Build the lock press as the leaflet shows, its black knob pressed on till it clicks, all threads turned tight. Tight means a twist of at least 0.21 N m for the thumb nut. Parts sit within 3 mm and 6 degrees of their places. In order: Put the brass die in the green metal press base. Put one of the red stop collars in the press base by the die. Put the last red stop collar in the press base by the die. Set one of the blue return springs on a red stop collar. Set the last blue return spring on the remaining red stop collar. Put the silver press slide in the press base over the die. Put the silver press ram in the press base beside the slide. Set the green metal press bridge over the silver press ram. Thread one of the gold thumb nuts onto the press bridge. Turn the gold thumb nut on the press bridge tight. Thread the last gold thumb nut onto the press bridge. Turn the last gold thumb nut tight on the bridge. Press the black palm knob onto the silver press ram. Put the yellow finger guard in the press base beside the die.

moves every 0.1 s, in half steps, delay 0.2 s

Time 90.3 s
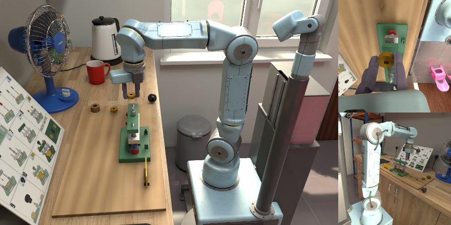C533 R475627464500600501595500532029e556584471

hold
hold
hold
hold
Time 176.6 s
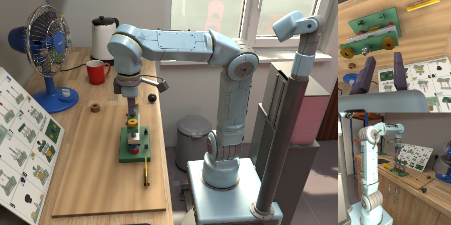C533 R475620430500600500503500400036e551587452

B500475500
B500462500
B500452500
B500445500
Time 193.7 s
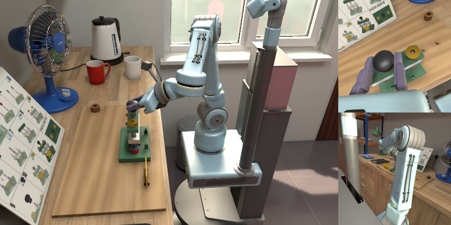C533 R472625452415547523526501596038e536586518

R503496500
R513478500
R524462499
R530454493
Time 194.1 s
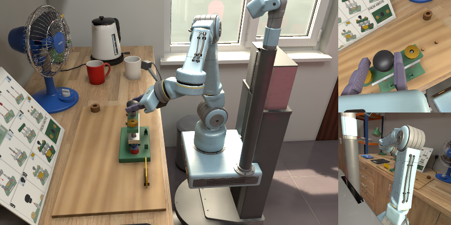C533 R473624452416548523527500596047e536586518

R526460488
R514478492
R503494498
hold
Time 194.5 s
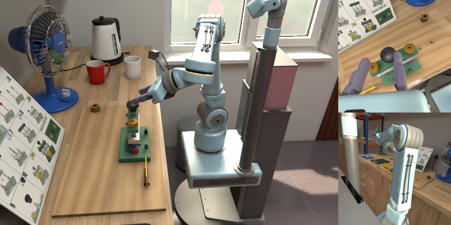C533 R479615450416548523526500596047e540586518

hold
hold
R500500500 B500504500
B500510500
B500517500
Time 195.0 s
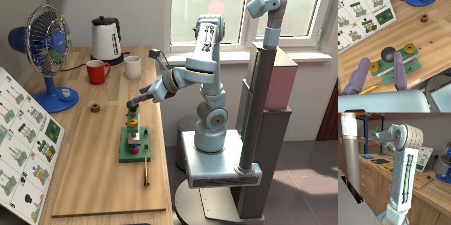C533 R479615450416548523526500596047e539586518

B500524500
B500531500
B500536500
B499542500
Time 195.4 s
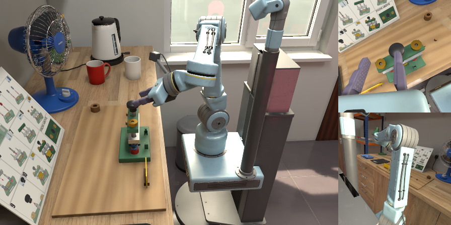C533 R479615443416548523526500596047e540586511

B499547500
B500552500
B500556500
B500559500
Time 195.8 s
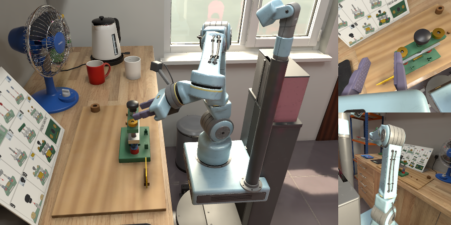C533 R481615425416548523526500596047e542586493

B500562501
B499565501
B499567500
B500569500
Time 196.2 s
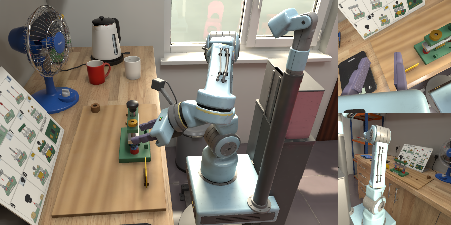C533 R483615399416548523526500596047e544586467

B500569500
B500570500
B500569500
B499567500
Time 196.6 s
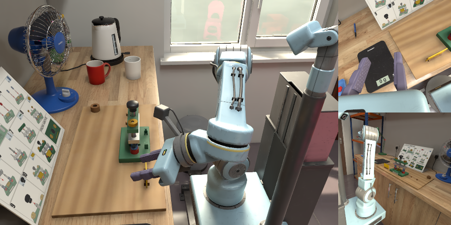C533 R486615369416548523526500596047e546586437

B499564500
B500561500
B500558500
B500555500
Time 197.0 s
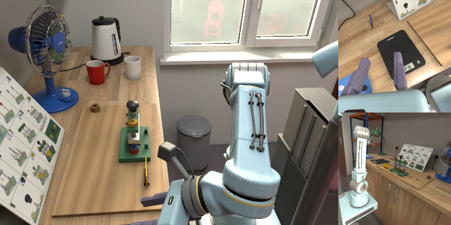C533 R489615339416548523526500596047e549586407

B500551501
B500545501
B500540500
B500534500
